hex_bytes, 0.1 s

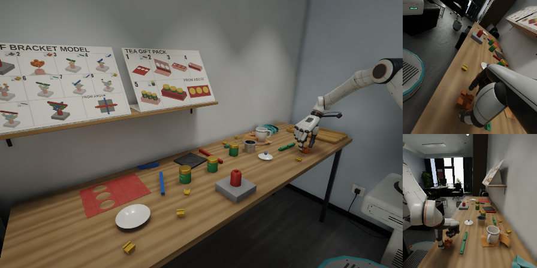R 651 493 1134, 0 100 0, -88 0 -47, 43, tips 21 22 177, 21 111 178, 9 62 106, -14 57 94, -30 55 85. Base. Camera 536, 0 34 94, 100 1 0

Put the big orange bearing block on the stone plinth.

7F97FD83B800800800B9D8008288008007E0800800800800800800800800800800800800800
